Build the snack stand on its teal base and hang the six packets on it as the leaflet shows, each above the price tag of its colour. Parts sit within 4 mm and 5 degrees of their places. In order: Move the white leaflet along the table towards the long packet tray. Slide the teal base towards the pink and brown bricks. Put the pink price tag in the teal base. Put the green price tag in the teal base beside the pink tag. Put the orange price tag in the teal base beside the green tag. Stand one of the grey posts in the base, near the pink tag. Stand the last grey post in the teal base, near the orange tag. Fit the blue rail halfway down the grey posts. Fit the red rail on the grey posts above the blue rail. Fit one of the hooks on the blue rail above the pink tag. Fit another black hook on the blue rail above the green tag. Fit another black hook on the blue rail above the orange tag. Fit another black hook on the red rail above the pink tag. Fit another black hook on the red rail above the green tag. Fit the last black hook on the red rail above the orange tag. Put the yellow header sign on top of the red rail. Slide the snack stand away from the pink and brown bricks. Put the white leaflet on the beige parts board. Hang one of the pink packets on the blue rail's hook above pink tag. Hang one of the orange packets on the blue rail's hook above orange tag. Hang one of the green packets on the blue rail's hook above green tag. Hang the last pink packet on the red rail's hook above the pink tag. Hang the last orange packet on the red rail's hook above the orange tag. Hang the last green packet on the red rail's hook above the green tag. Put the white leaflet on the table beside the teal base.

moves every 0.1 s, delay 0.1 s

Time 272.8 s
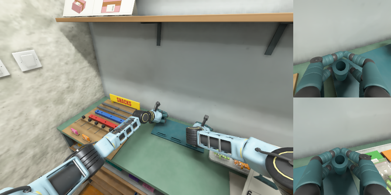C533 R586630371558549565574500433000t519489630i519504629m481516631r481476632e579563273 L530630399565547560568500427000t519508627i519496624m481480632r481515631e452599301 E520532

Lt500505502i500492503m500511496r500494497
Lt500490496i500513494m500528488r500477490
Lt500478488i500530482m500541476r500464478
Lt500478488i500531480m500543473r500462475
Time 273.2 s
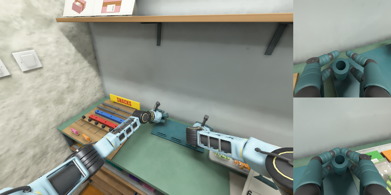C533 R586630371558549565574500433000t519489630i519504629m481516631r481476632e579563273 L530630399565547560568500427010t519514629i519488628m481479632r481517631e452599301 E520532

Lt500487492i500519487m500541474r500464477
Rt499522488i500469476m500461473 Lt500494497i500510494m500533483r500472485
Lt500499500i500502499m500524489r500481491
Lt500506502i500493503m500515494r500490496
Lt500511504i500485506m500507498r500498499
hold
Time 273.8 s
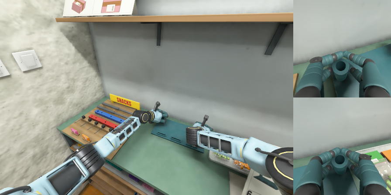C533 R586630371558549565574500433000t519489630i519504629m481516631r481476632e579563273 L530630399565547560568500427000t519509627i519496624m481479632r481515631e452599301 E520532

Lt500498500i500502500m500520493r500485494
Lt500483492i500522487m500535482r500470484
Lt500475487i500534478m500544473r500461475
Lt500482490i500526482
